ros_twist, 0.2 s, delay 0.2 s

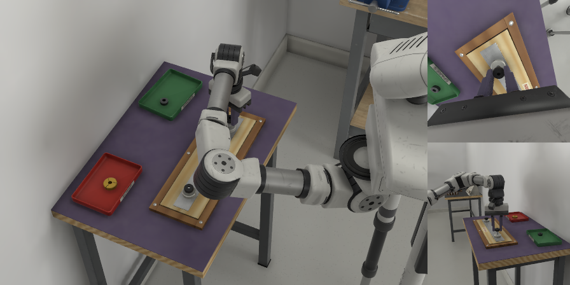R 567 -291 62, 1 0 -100, -78 62 -1, 23. Base. Camera 492 1043 1496, 6 -65 -75, -100 -6 -3

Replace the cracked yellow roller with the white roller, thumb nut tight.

twist: {linear: {x: 0.003, y: -0.005, z: -0.010}, angular: {x: 0.00, y: 0.00, z: 0.00}}
gripper: {position: 0.012}
cmd_vel: {linear: {x: 0.000, y: 0.000}, angular: {z: 0.00}}
